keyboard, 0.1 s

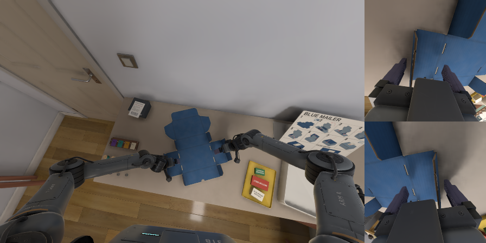R 273 931 148, -27 96 -7, 93 28 23, 94. L -73 930 62, 27 96 7, 93 -27 23, 94. Base. Head 5 69. Camera 1840, 0 93 36, 100 0 0

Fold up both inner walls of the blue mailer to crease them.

R> a3 f4 s1 L> d3 f3 w1
